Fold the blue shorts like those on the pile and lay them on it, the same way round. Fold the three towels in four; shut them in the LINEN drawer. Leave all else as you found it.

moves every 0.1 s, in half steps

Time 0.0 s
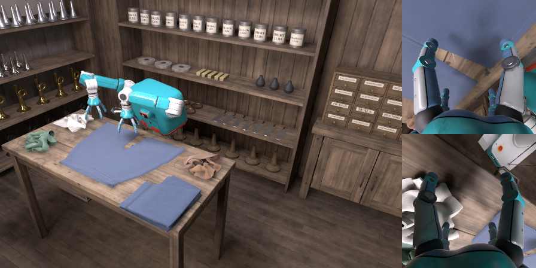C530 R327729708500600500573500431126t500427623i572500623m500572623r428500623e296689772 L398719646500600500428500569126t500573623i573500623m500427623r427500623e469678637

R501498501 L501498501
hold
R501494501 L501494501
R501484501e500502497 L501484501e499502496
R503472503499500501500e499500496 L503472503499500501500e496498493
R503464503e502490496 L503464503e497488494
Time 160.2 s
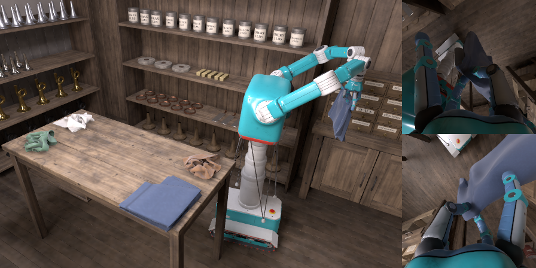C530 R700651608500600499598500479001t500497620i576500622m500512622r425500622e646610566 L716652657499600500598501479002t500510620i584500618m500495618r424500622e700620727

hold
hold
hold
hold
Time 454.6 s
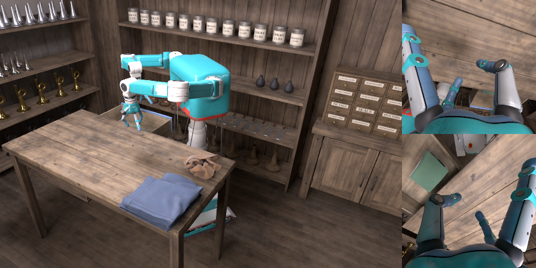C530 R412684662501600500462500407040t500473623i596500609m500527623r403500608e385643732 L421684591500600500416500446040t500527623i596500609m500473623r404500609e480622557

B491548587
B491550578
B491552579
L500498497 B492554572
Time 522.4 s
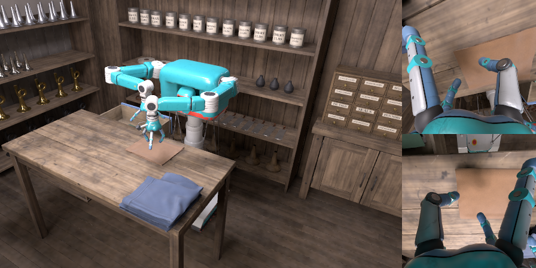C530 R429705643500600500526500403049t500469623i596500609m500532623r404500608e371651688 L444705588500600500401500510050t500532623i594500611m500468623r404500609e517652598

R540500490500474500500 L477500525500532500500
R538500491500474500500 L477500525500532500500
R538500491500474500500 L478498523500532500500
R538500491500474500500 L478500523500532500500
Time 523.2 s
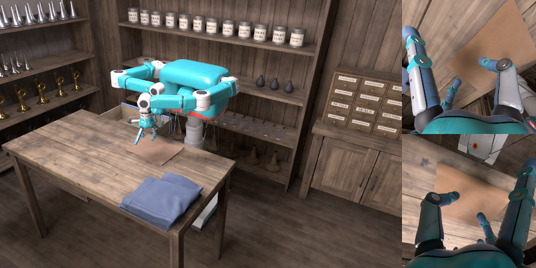C530 R446706639500600501560501420049t500469623i596500609m500532623r404500608e383653676 L434706598500600501417500555050t500532623i594500611m500468623r404500609e507653604

R536500491499476499500 L480500522499528501500
R530500494500480500500 L482500519500524500500
R523498495500486500500 L488498514500518500500
R517498498500490500500 L491498508500514500500
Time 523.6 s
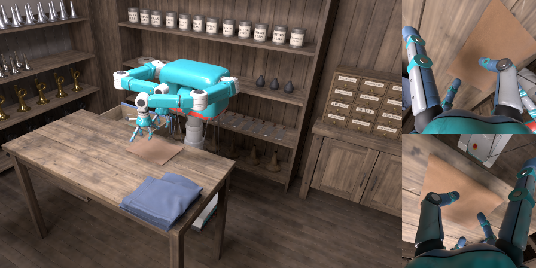C530 R451707637500600501570501429049t500469623i596500609m500532623r404500608e388654672 L430707601500600500427500568050t500532623i594500611m500468623r404500609e503653606

R510498499500494500500 L494498505
R503498500
hold
hold
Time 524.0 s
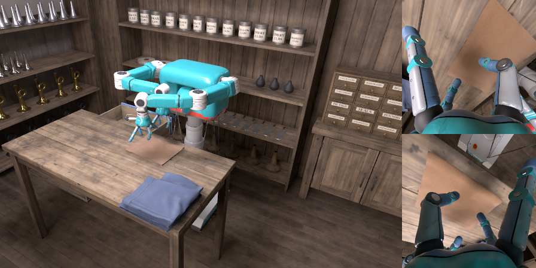C530 R452707637500600501572501430049t500469623i596500609m500532623r404500608e389654672 L430707602500600500428500570050t500532623i594500611m500468623r404500609e502653607

R500502503e499506501 L501502501e503506497
R501516501e497532500 L501516501e502518496
R501532501e497562497 L501532501e500532494
R501546501e499578496 L501546501e500542494
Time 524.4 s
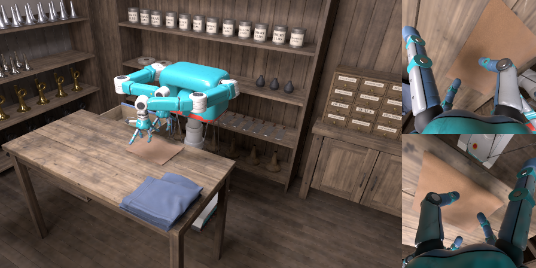C530 R452713637500600501572501430049t500469623i596500609m500532623r404500608e388660671 L430713602500600500428500570050t500532623i594500611m500468623r404500609e502657606

R501550501e499576496 L501552501e500544494
R501542501e499566496 L501544501e500540494
R501538501e499560496 L501536501e500538494
R501526501e499552496 L501524501e500532494
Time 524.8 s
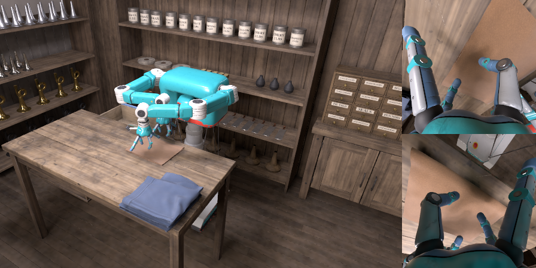C530 R452722637500600501572501430049t500469623i596500609m500532623r404500608e388675670 L430723602500600500428500570050t500532623i594500611m500468623r404500609e502666605

R501510501e499538496 Le500518494
hold
L500494503
hold
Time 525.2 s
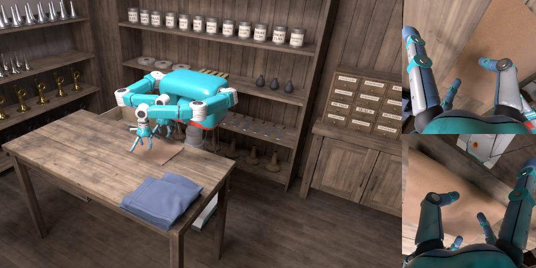C530 R452723637500600501572501430049t500469623i596500609m500532623r404500608e388680670 L430723602500600500428500570050t500532623i594500611m500468623r404500609e502668604

hold
R501508501 L501508501
R501516501 L501516501
R499524501497500500500 L500526503
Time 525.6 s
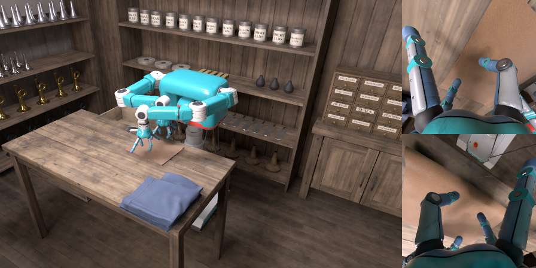C530 R452725637500600501572501430049t500469623i596500609m500532623r404500608e388681670 L430725602500600500428500570050t500532623i594500611m500468623r404500609e502669604

R499530501 L500532503
R499534501 L500536503
R500534500 L500534503
R500526500 L500526503
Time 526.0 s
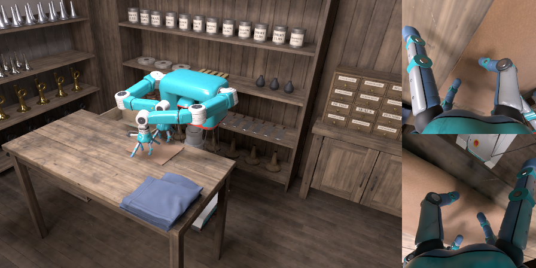C530 R452733637500600500572500430049t500469623i596500609m500532623r404500608e388685671 L429733602500600500428500570050t500532623i594500611m500468623r404500609e502673605

R501518501 L500518503
L499508501
hold
hold
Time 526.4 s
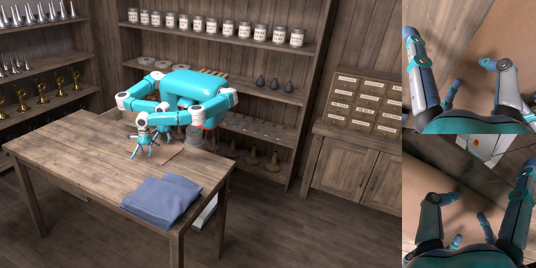C530 R452735637500600500572500430049t500469623i596500609m500532623r404500608e388687671 L429735602500600500428500570050t500532623i594500611m500468623r404500609e501675605

hold
R500500503 L503498500
R500502503 L501500501
R500504500 L501502501
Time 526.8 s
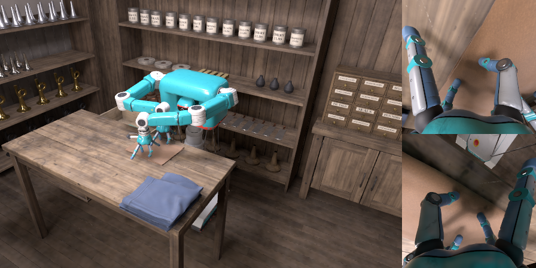C530 R451735637500600500572500430049t500469623i596500609m500532623r404500608e388687671 L429736602500600500428500570050t500532623i594500611m500468623r404500609e502675605

R500504500 L501504501
R501504501 L501504501
R501504501 L501504501
R501504501 L501506501
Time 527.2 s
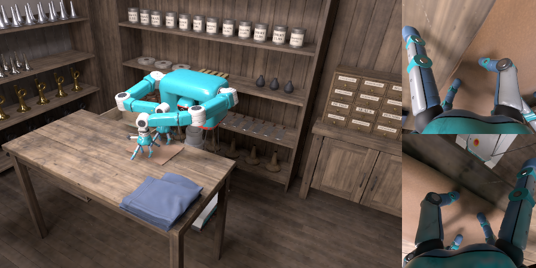C530 R452736637500600499572500430049t500469623i596500609m500531623r404500608e388688671 L429737602500600500428500570050t500532623i594500611m500469623r404500609e502676605

hold
Rt500500501
L501504501
R501504501
Rt500499500m500501501
Lm500499501
hold
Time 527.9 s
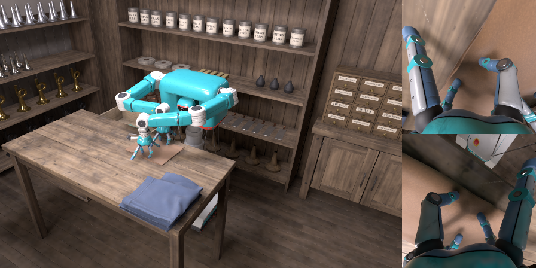C530 R452737637500600499572500430049t500468623i596500609m500531623r404500608e388688671 L429737602500600500428500570050t500532623i594500611m500469623r404500609e502676605

hold
Rt500504500m500496500 Lt500496500m500504500
hold
Rt500505500m500496500 Lt500496500m500505500
Rt500505500m500496500 Lt500496500
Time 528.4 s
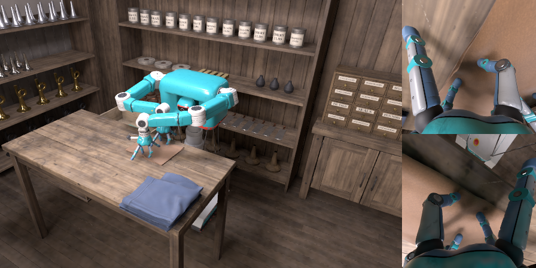C530 R452737637500600499572500430043t500472623i596500609m500529623r404500608e388688671 L429737602500600500428500570044t500529623i594500611m500471623r404500609e502676605

Rt500505500m500496500 Lt500496500m500504500
Rt500505500 Lt500495500m500504500
Rt500505500m500496500 Lm500504500
Rt500505500 Lt500495500m500504500
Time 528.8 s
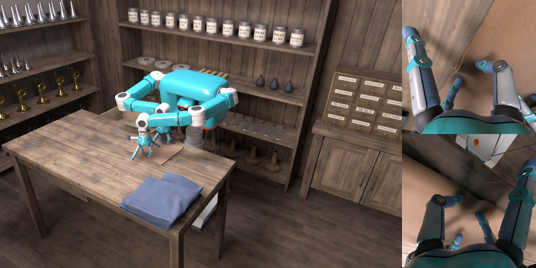C530 R452737637500600499572500430036t500477623i596500609m500526623r404500608e388688671 L429737602500600500428500570038t500525623i594500611m500474623r404500609e502676605

Rt500505500m500496500 Lt500495500m500504500
Rt500505500m500501501 Lt500495500m500504500
Rt500505500 Lt500495500m500504500
Rt500505500 L500504500t500495500m500499500
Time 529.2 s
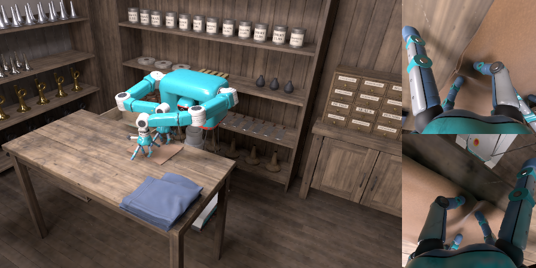C530 R452737637500600499572500430030t500482623i596500609m500525623r404500608e388688671 L429737602500600500428500570030t500520623i594500611m500477623r404500609e502676605

Rt500505500 Lt500495500
Rt500505500 Lt500495500
Rt500505500 Lt500495500
Rt500505500 Lt500495500
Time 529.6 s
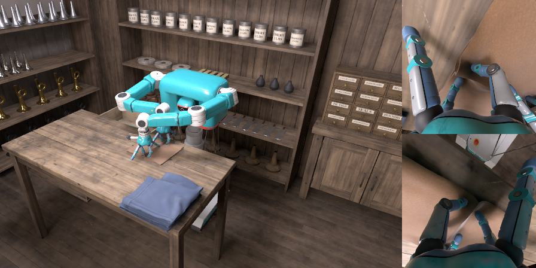C530 R452737637500600499572500430024t500487623i596500609m500526623r404500608e388688671 L429737602500600500428500570025t500514623i594500611m500475622r404500609e501676605

Rt500505500 Lt500495500m500499501
Rt500505500 Lt500495500
Rt500505500 Lt500495500
Rt500505500 Lt500495500
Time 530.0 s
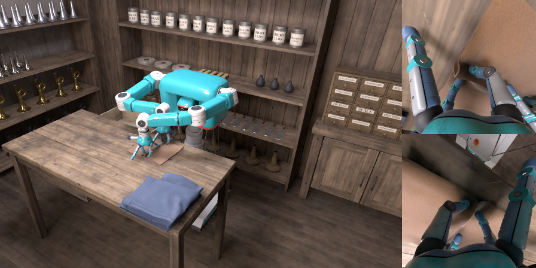C530 R452737637500600499572500430019t500493623i596500609m500526623r404500608e388688671 L429737602500600500428500570020t500509623i594500611m500475623r404500609e501676605

Rt500505500 Lt500495500
Rt500505500 Lt500495500i503500498
Rt500505500 Lt500495500
R501502501t500503499m500499500
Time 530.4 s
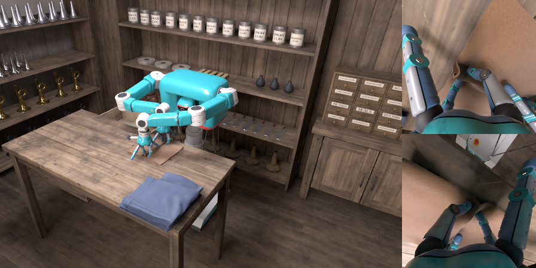C530 R452736637500600499572500430015t500498624i596500609m500526623r404500608e388688671 L429737603500600500428500570016t500504624i595500609m500475623r404500609e501676605

Rt500511493i499500501m500483494r502500502 Lt500490494i500500499m500515495r501500501
R500504500t500519485i496500503m500470485r504500503 Lt500481486i496500504m500529485r503500503
Rt500524479i494500505m500463476r505500504 Lt500476479i495500504m500537476r506500505
Rt500521482m500466478r505500504 Lt500478481i495500504m500533478r507500505
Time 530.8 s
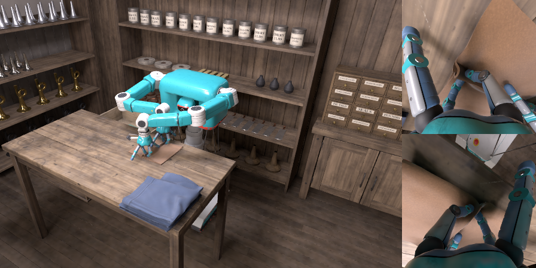C530 R452737637500600499572499430003t500503620i592500612m500520621r408500611e388688671 L429737602500600500428500570004t500499620i592500612m500482621r407500612e501676605

R500502503i495500504m500468479r505500504 Lt500480483i495500504r506500505
R500504503t500519484i495500504r505500504 Li495500504m500530480r505500504
Ri494500504r506500504 L501504501i494500504r506500504
Ri495500504r506500504 Li494500504r505500503
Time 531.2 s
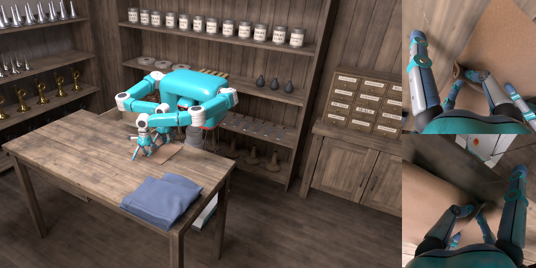C530 R452737637500600499572499430003t500504620i586500617m500520621r414500616e388688671 L429737602500600500428500570004t500499620i586500616m500482621r413500616e501676605

R500504503r506500504 Li494500504
Ri497500502r506500503 Li494500503r505500503
Ri498500501r506500503 Li495500503r506500503
Ri499500500r506500503
Ri499500500r505500503 Li496500502r506500503
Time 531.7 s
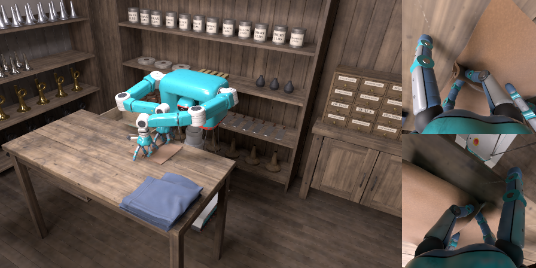C530 R452737637500600499572499430003t500504620i582500619m500520621r421500620e388688671 L429737602500600500428500570004t500499620i580500620m500482621r417500618e501676605

Ri498500501 Li498500501r506500503
Ri496500502
Ri496500502 Li499500500r506500503
Rr502500501
Ri497500501 Li498500500
Ri497500501 Li498500501
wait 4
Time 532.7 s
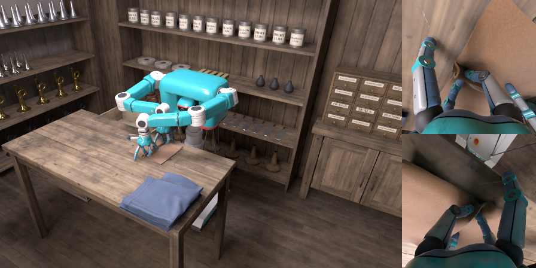C530 R452737637500600499572499430003t500504620i576500622m500520621r422500621e388688671 L429737602500600500428500570004t500499620i575500622m500482621r418500618e501676605

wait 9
R500498503 L500498500
R500492503 L500490500
R501482501 L501480501499500501500
R501470501 L501468501r504500502
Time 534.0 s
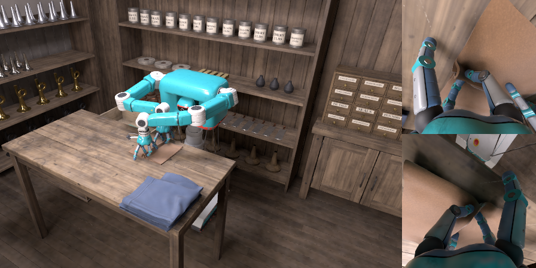C530 R451735637500600499572500430002t500504620i576500622m500520621r423500622e388687671 L429736602500600500428500570003t500499620i575500622m500482621r421500620e502675605

R501460501 L501460501r504500502
R501456501503500500500 L501456501
R501454501 L501454501
R501456501 L500452500
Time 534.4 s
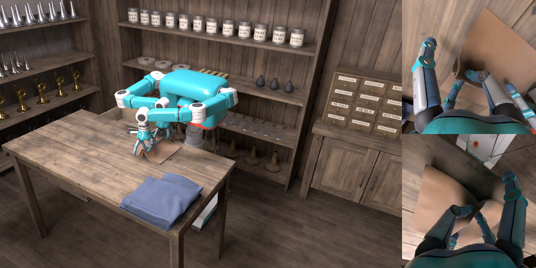C530 R452727637500600501572501430002t500504620i576500622m500520621r423500622e388682670 L429727602500600500428500570003t500499620i575500622m500482621r424500621e502670604

R500456500 L501454501
R500454500 L501454501
R501454501e497458500 L501454501
R501456501e500446500 L500454503
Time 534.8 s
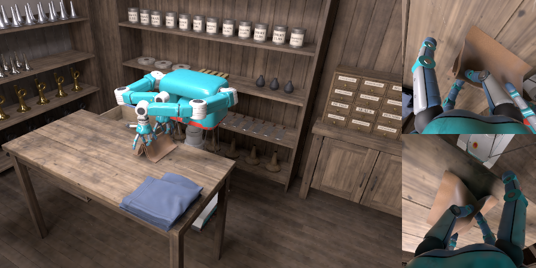C530 R452717637500600501572500430002t500504620i576500622m500520621r423500622e388676670 L429718602500600500428500570003t500499620i575500622m500482621r425500622e502665605

R501456501e499456501 L500454503
R500456500e504468499 L501456501
R500456500e504474499 L501456501
R500454500e504458502 L501452501
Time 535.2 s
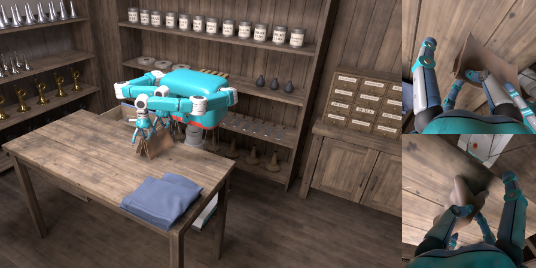C530 R451708636500600501572501430002t500504620i576500622m500520621r423500622e388667670 L429708602500600500428500570003t500499620i575500622m500482621r425500622e502660606

R501454501e501452504 L501454501
R501456501e503458506 L501454501
R501462501 L501460501
R500464500 L501464501
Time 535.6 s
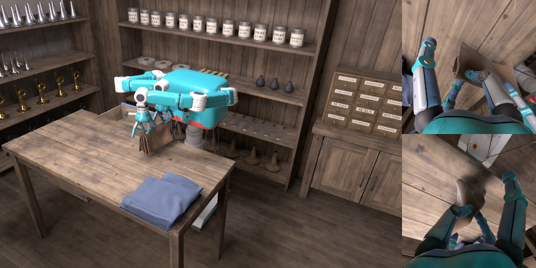C530 R452700636500600501572500430002t500504620i576500622m500520621r423500622e389659671 L430700602500600500428500570003t500499620i575500622m500482621r425500622e502655607

R500470500 L500470503
R501480501 L500480503
L501488501
R501496501
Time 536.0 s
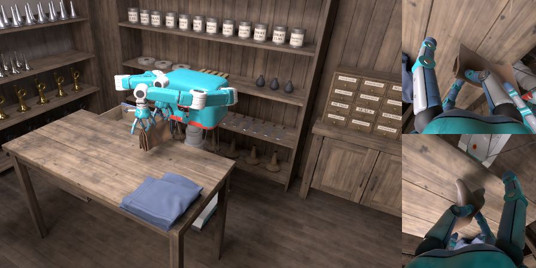C530 R451695636500600501572500430002t500504620i576500622m500520621r423500622e389657671 L429695602500600500428500570003t500499620i575500622m500482621r425500622e501653608

L501498501
hold
hold
hold
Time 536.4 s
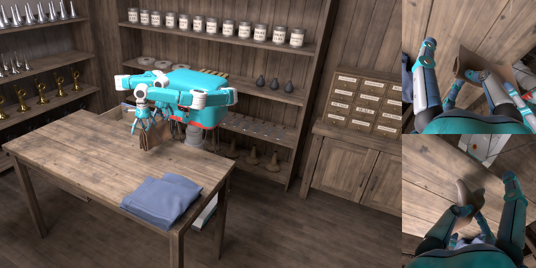C530 R452695636500600501572500430002t500504620i576500622m500520621r423500622e389657671 L430695602500600500428500570003t500499620i575500622m500482621r425500622e501653608

hold
hold
hold
hold
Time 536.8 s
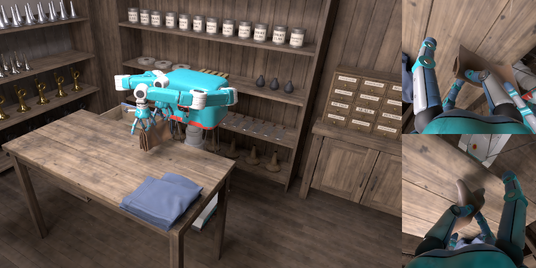C530 R452695636500600501572500430002t500504620i576500622m500520621r423500622e389657671 L430695602500600500428500570003t500499620i575500622m500482621r425500622e501653608

hold
hold
hold
hold
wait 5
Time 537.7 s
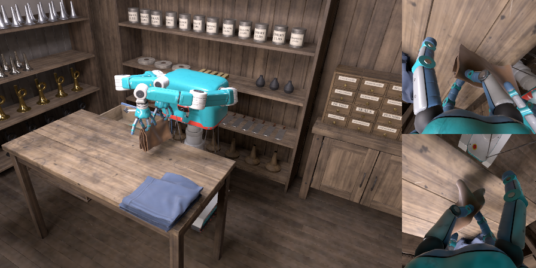C530 R452695636500600501572500430002t500504620i576500622m500520621r423500622e389657671 L430695602500600500428500570003t500499620i575500622m500482621r425500622e501653608

B500500498
B500500492
B500500485
L500498503 B500500478
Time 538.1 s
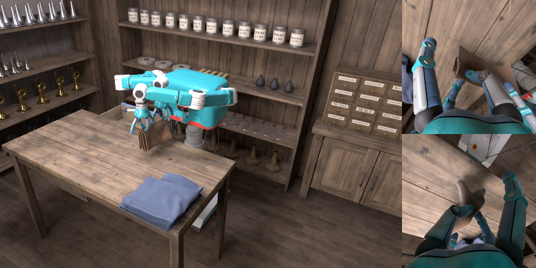C530 R450695637500600501571501429002t500504620i576500622m500520621r423500622e389657672 L428696603500600500430500571003t500499620i575500622m500482621r425500622e500653608

B500499472
R500496503 L500498503 B500498466
B500497461
B500495457
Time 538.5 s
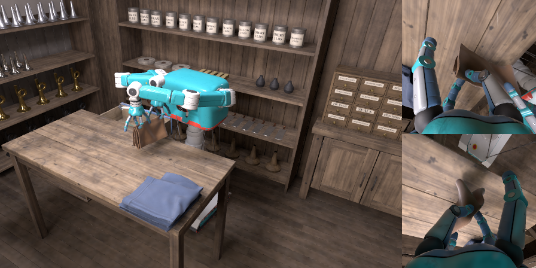C530 R444695641500600501563500423002t500504620i576500622m500519621r423500622e386657682 L418696610500600500437500578003t500499620i575500622m500482621r425500622e490653608

L499496501 B500494452
B500492447
R499498501 B500490443
Lt500480483 B500487439
